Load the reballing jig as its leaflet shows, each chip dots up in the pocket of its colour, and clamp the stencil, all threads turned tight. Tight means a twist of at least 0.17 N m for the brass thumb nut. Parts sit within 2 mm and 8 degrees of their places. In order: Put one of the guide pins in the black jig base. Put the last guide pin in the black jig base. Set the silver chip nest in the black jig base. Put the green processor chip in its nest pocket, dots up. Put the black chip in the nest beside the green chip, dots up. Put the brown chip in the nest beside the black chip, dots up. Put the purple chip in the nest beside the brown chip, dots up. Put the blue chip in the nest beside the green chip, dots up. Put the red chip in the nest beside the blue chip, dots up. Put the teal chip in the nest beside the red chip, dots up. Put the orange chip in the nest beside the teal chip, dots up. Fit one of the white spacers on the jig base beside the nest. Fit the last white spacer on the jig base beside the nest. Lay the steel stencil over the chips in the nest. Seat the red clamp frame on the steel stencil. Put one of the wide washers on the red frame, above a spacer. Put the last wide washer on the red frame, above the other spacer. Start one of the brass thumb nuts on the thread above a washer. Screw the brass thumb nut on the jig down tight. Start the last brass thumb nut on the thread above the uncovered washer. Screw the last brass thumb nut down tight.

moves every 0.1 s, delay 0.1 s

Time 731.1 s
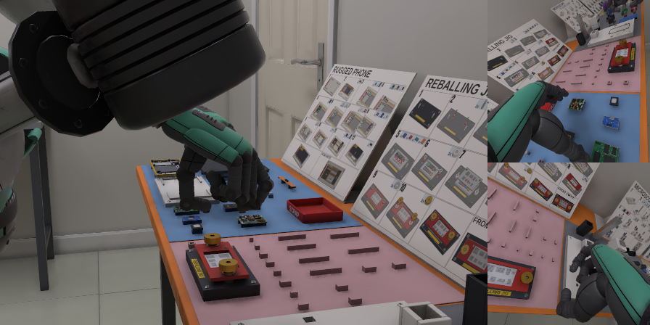C512 R492553415500600502600500493017t517524607i517570608m506543574r490540566l479539560e486499334 L482562517507595471422523558096t515512623i521394624m504394625r487393622l472396602e379527542

R503496484
hold
hold
hold
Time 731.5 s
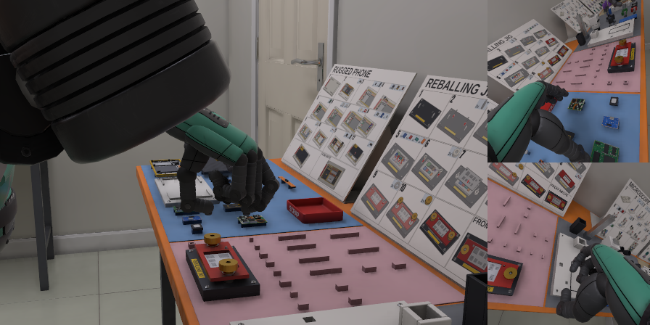C512 R493552409500600501600500494017t517524607i517570608m506543574r490540566l479539560e481502325 L482562517507595471422523558096t515512623i521394624m504394625r487393622l472396602e379527542

hold
hold
hold
hold
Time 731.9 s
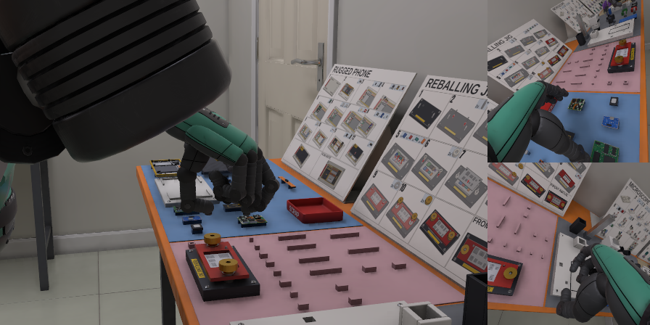C512 R493552409500600501600500494017t517524607i517570608m506543574r490540566l479539560e481502325 L482562517507596471422523558096t515512623i521394624m504394625r487393622l472396602e379527542

hold
hold
hold
hold
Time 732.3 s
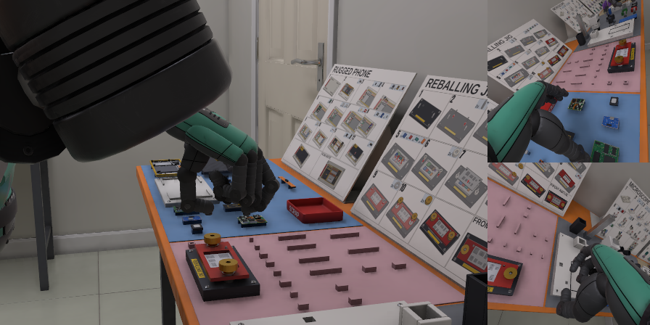C512 R493552409500600501600500494017t517524607i517570608m506543574r490540566l479539560e481502325 L482562517507596471422523558096t515512623i521394624m504394625r487393622l472396602e379527542

done
